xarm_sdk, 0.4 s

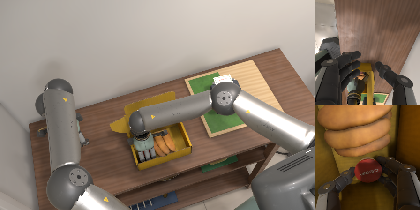R 563 115 26, 0 1 -100, -97 26 0, 49, tips 0 -33 145, 23 27 146, 0 34 147, -23 25 146. L 653 314 234, -2 -9 -100, 97 -23 0, 31, tips 0 25 145, 23 -23 146, 0 -23 146, -23 -23 146. Base. Camera 70 283 1226, 46 -23 -86, -54 -84 -6
right.set_servo_cartesian([562.8, 115.0, 26.0, -179.9, 0.6, -105.2])
right.set_gripper_position(333)
right.move_thumb(0.0, -32.9, 145.1)
right.move_index(23.0, 26.7, 146.1)
right.move_middle(0.0, 34.2, 147.1)
right.move_ring(-23.0, 25.0, 146.0)
left.set_servo_cartesian([652.6, 314.0, 233.9, 179.9, 5.1, 76.7])
left.set_gripper_position(206)
left.move_thumb(0.0, 25.2, 145.1)
left.move_index(23.0, -23.1, 146.2)
left.move_middle(0.0, -23.1, 146.2)
left.move_ring(-23.0, -23.1, 146.2)
base.move(0.0, 0.0, 0.0)

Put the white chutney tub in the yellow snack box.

right.set_servo_cartesian([562.9, 115.9, 38.7, -179.9, 0.6, -105.1])
right.set_gripper_position(449)
right.move_thumb(0.0, -43.6, 144.1)
right.move_index(23.0, 38.6, 146.1)
right.move_middle(0.0, 43.7, 146.2)
right.move_ring(-23.0, 39.3, 146.1)
left.set_servo_cartesian([652.5, 313.8, 234.1, 179.9, 5.1, 76.7])
left.move_thumb(0.0, 25.0, 145.3)
left.move_index(23.0, -23.2, 145.9)
left.move_middle(0.0, -23.2, 145.9)
left.move_ring(-23.0, -23.2, 145.9)
